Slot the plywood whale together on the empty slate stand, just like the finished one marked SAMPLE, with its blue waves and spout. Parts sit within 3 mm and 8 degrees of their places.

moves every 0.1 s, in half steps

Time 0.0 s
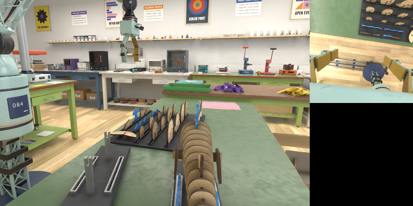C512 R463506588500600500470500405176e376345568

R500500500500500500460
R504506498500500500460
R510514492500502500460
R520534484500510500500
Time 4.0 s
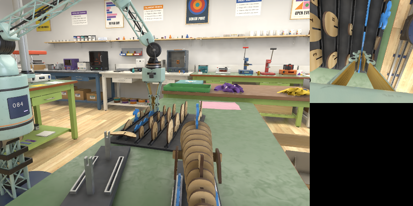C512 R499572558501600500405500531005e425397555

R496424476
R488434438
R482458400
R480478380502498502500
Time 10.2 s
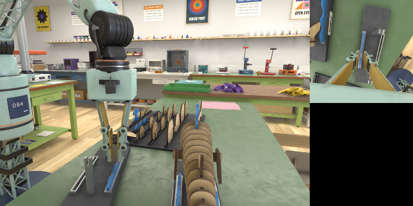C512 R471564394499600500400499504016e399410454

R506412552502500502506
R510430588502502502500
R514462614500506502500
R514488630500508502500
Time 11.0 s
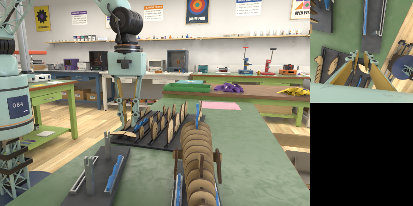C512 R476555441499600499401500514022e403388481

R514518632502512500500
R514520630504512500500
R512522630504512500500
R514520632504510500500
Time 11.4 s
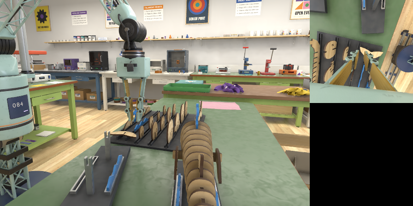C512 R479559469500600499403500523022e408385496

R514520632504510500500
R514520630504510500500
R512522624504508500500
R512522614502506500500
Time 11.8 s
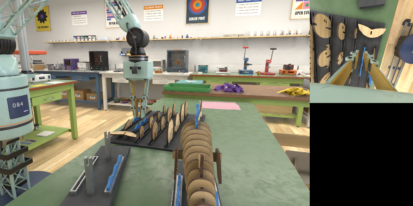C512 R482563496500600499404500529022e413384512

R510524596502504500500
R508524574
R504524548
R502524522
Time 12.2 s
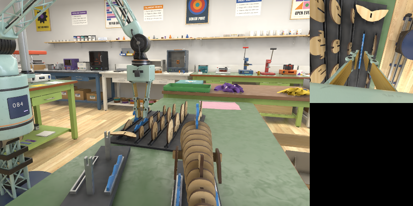C512 R483568509500600498405500531022e417387523

R502518504
R500508498
hold
hold
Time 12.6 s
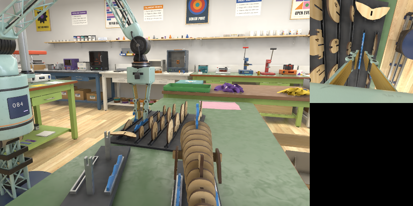C512 R483570510500600500405500531022e418388522

hold
R500510500
R500520500
R502532500502500500500
R500534500
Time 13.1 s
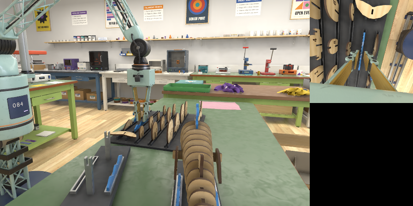C512 R484574510500600500405500531022e420391522

R500528500
R500518500500500498478
hold
hold
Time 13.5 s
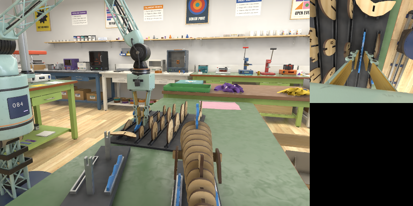C512 R484578510500600501405500531022e421394521

hold
hold
hold
R500498500
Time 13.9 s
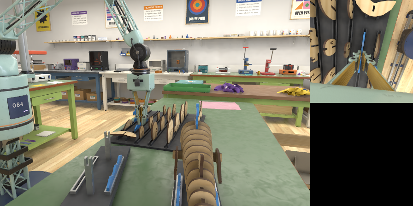C512 R484578510500600501405500531005e421394521

R500488500
R500470500
R500440500
R498416496
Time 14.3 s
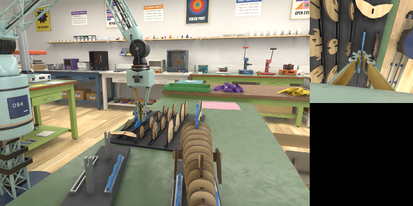C512 R484572510501600500405501531005e418389522

R490402470
R482406438
R472428404502498504500
R466454382502496502500
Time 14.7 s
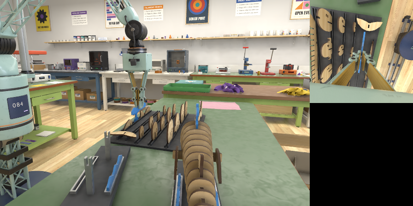C512 R480553498501600500405501530005e408376516

R462478370500492502500
R460486368498490502500
R462492368498490502500
R460492368496490502500
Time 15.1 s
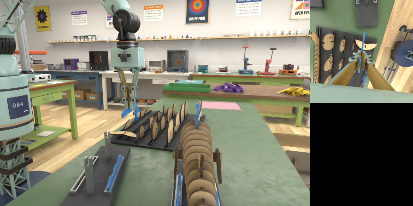C512 R472549471501600502403500523005e401375499

R460492368496490500500
R460490368496488500500
R460490368496488500500
R462492368496490502500
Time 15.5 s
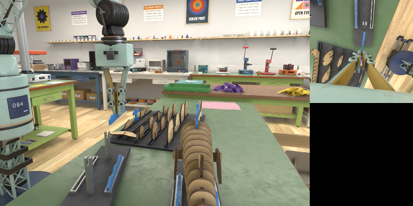C512 R465547447501600502401500516005e394376483

R460492370496490502500
R462492368496490500500
R462502370496490500500
R462516374496492500500
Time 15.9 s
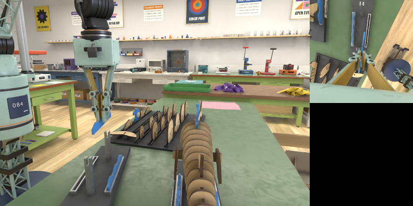C512 R455545416500600502400500507005e387380467

R466546386496494500500
R470572404496496500500
R482590434
R490588464
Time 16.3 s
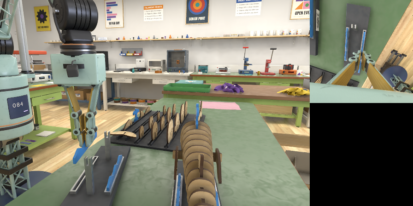C512 R449558396499600503400499504005e386394453

R498570488
R500554498
R502532502
R502522502
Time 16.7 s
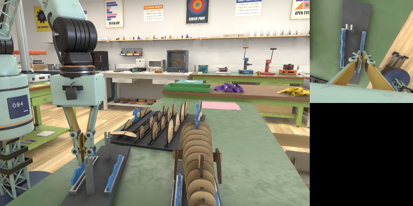C512 R449569394500600501400500504005e389401450

hold
hold
R500500500
hold
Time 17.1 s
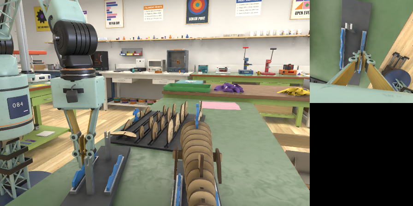C512 R449571394500600500400500504005e389401449

hold
R500498500
hold
R500498500
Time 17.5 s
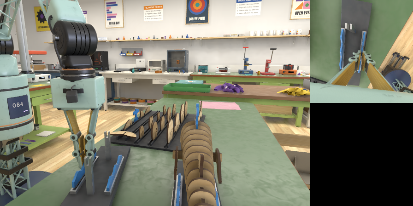C512 R449571394500600500400500504005e389401449

hold
hold
R500500500500500498500
R500502500500500496500
R498504500502500496500
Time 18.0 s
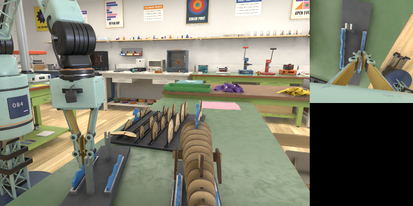C512 R449572394502600500400502504005e389401449

R498508500
R500512500
R500512500
R500510500
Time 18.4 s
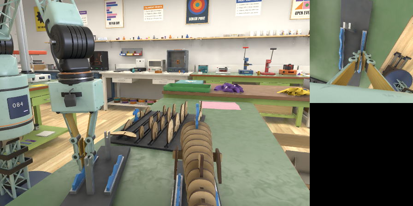C512 R449574394502600501400502504005e389402448

R500510500
R500508500
R500504500
R500500500
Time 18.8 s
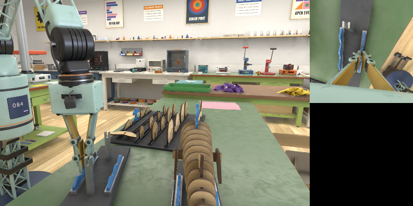C512 R449575394502600501400502504005e389403448

hold
hold
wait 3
R500500500500500500510
hold
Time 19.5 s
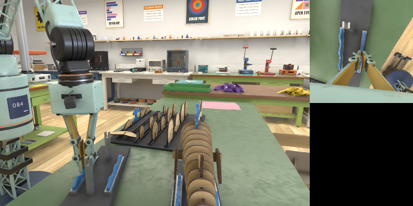C512 R449575394502600501400502504005e389403448

hold
hold
R500498500
R500488500
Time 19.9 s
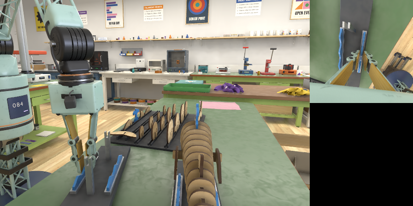C512 R449575394502600501400502504016e389403448

R500474500
R500458500
R502446502
R510426512
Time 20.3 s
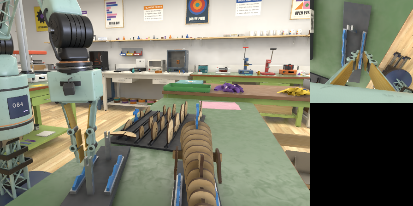C512 R449565394503600501400503504016e387397450

R524412526500500500506
R548414550
R568434572502502502500
R584464586502504502500
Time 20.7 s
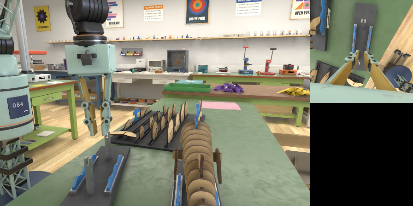C512 R458550404503600500400503505022e388387460

R590484592504506502500
R592500596504508502500
R592506596504508500500
R590506596504508498500
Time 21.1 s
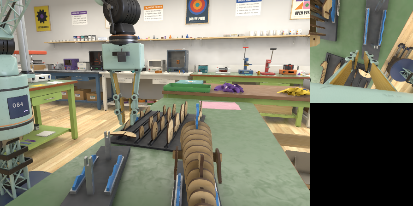C512 R479548426501600502401501511022e399389473

R592506594504508498500
R592506594504508498500
R592504594504508498500
R590504594502508498500
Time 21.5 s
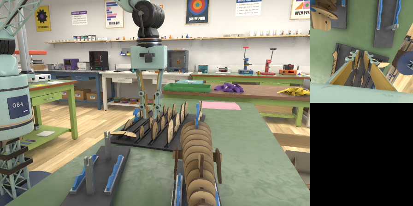C512 R498549445501600503401500517022e410395484

R592506594502508498500
R592506594504508496500
R592504592504508496500
R590506592504508496500
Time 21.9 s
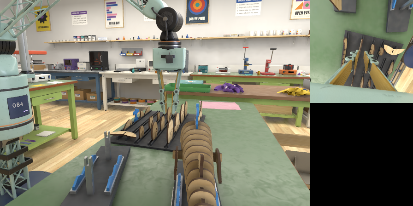C512 R515550463501600504403500522022e420404496

R592506596504508498500
R592506594502508498500
R592508594502508496500
R590512592502506496500
